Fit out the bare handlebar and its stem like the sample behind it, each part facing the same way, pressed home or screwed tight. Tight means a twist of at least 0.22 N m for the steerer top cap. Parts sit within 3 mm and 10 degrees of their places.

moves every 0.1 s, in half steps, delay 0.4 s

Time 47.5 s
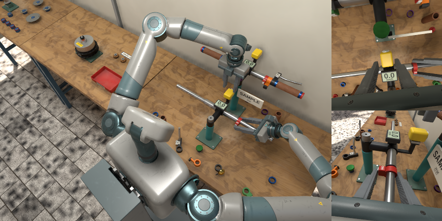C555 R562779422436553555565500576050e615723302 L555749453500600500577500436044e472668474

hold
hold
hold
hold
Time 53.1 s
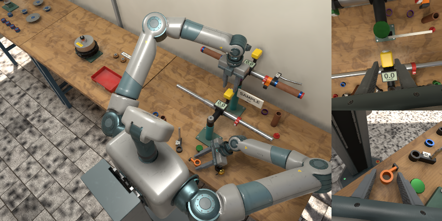C555 R509816387429571498497500600056e611733334 L554749453500600500577500436044e472668473

R498498499500500500490
R498498499500500500490
R498498499500500500490
hold
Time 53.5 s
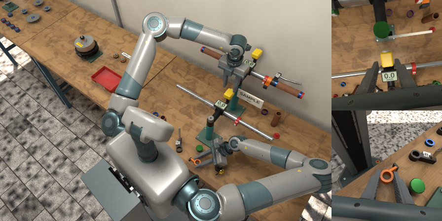C555 R509816387429571498497500600034e611733334 L554749453500600500577500436044e472668473

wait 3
R498478499e502480501
R498456499498502499500e503466499
R499442497494506499500e502460496
R498440495484510501500e503460495 Le504504500
R503444495474518502500
R508446493467524503500
R516450490462526503500
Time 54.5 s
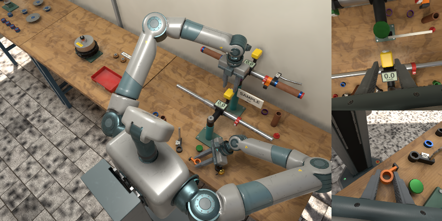C555 R509811387429571498498501600034e612728334 L555749453500600500577500436044e472668473

R521454486461528502500
R524458485461528502500
R528462485462528500500
R531466484462528500500
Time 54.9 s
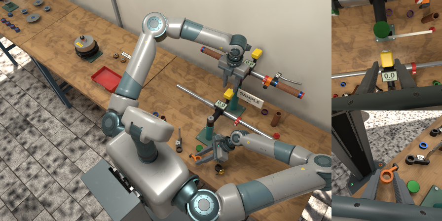C555 R510802386428570495509516598034e612721332 L554749453500600500577500436044e472668473

R532470485460528499500
R533472484460528499500e501466480
R533474484460528499500 Le505508503
R535476485460528499500
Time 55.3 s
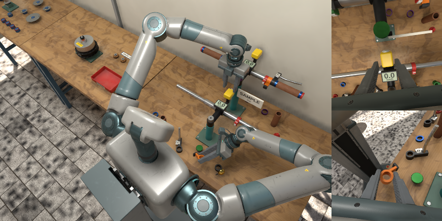C555 R515795384427568492525538589034e613715328 L554749453500600500577500436044e472668473

R535480485461528498500
R534480486461526498500
R534482486461528498500
R535482485461528498500
